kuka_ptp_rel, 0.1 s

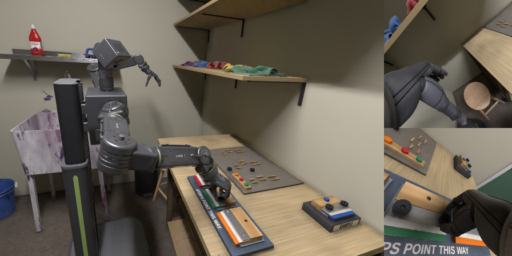R joints 105 99 -121 113 49 -52 58, 426 -499 57, 1 0 -100, 89 -46 1, 9, tips 9 24 105, 17 54 105, 5 38 58, -8 35 52, -18 34 47. L joints 38 119 -15 109 115 -69 10, 378 448 373, 0 0 -100, -100 0 0, 81, tips 13 10 103, 18 -89 104, 3 -90 105, -11 -90 102, -24 -88 86. Torso joints 666. Base. Camera 27 -1065 559, 39 87 -31, 92 -40 6

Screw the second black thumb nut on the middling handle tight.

R: GRIP(0.0)
